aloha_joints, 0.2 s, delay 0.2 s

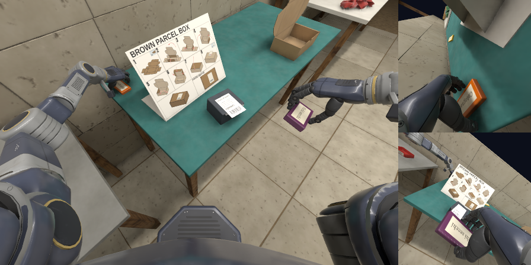R joints 86 65 -58 108 102 -88 -27, 398 -298 1003, 6 18 -98, 69 70 17, 53, tips 15 12 124, 21 80 125, 4 80 125, -12 76 121, -27 76 109. L joints 35 72 -78 23 101 -36 -79, 743 408 796, 34 32 -88, -74 67 -4, 82, tips 15 2 124, 21 -95 125, 4 -95 125, -13 -96 122, -27 -93 108. Torso joints 519. Base. Head 0 58. Camera 103 0 1366, 53 0 -85, 0 -100 0
[0.604, 1.251, -1.367, 0.405, 1.755, -0.632, -1.378, 0.86, 0.015, 0.002, 0.124, 0.021, -0.095, 0.125, 0.004, -0.095, 0.125, -0.013, -0.096, 0.122, -0.027, -0.093, 0.108, 1.504, 1.142, -1.012, 1.880, 1.773, -1.528, -0.466, 0.55, 0.015, 0.012, 0.124, 0.021, 0.080, 0.125, 0.004, 0.080, 0.125, -0.012, 0.076, 0.121, -0.027, 0.076, 0.109, 0.519, 0.000, 0.000, 0.000, 0.000, 1.011]

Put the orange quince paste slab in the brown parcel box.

[0.602, 1.251, -1.366, 0.403, 1.755, -0.631, -1.379, 0.60, 0.015, -0.012, 0.124, 0.021, -0.083, 0.125, 0.004, -0.083, 0.125, -0.013, -0.085, 0.122, -0.028, -0.079, 0.109, 1.504, 1.143, -1.012, 1.879, 1.773, -1.528, -0.465, 0.39, 0.016, 0.034, 0.121, 0.020, 0.068, 0.124, 0.004, 0.071, 0.123, -0.012, 0.075, 0.121, -0.027, 0.076, 0.109, 0.520, 0.000, 0.000, 0.000, -0.002, 1.010]
